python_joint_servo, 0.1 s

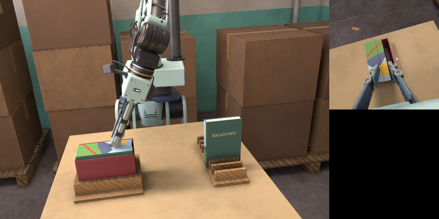R joints -18 43 -19 85 -15 53 97, 612 -61 143, 6 -42 -91, -99 -13 -1, 31. Torso joints 438. Base. Camera 1363 83 516, -93 -1 -38, 1 100 -6
arm.servo_j([-0.315, 0.758, -0.326, 1.475, -0.271, 0.923, 1.685])
arm.gripper.move(0.031)
torso.move(0.438)
base.move(0.000, 0.000, 0.000)

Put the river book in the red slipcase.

arm.servo_j([-0.297, 0.750, -0.306, 1.468, -0.248, 0.935, 1.663])
arm.gripper.move(0.040)
